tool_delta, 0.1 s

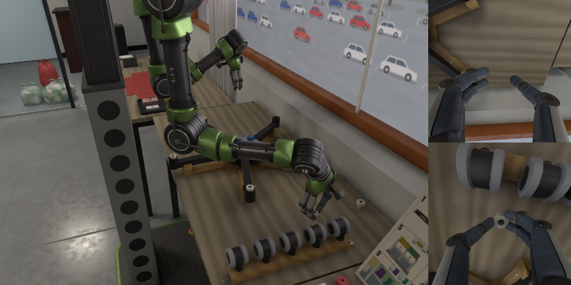R 284 669 724, 0 100 1, -84 0 -54, 16, tips 0 -16 145, 12 16 147, -12 17 146. L 86 518 1426, 9 99 8, -22 -6 97, 36, tips 0 27 145, 12 -26 146, -12 -27 147. Base. Camera 740, -2 50 86, 100 3 0

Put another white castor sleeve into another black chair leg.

R501500499500500500485t500507497i500493498m500493498 L500500500500500500501t500500500i500500500m500499500
